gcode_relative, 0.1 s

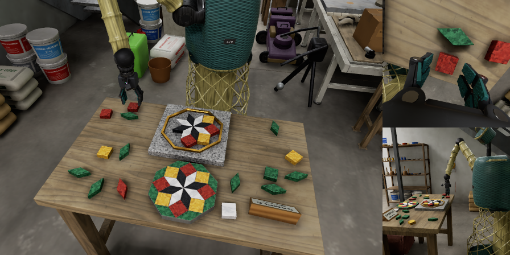R 413 -501 59, -1 0 -100, -18 -98 0, 68. Base. Camera 1458 -282 852, -72 5 -69, 6 100 1

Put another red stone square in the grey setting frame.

G91 G1 X0.6 Y0.2 Z-6.0
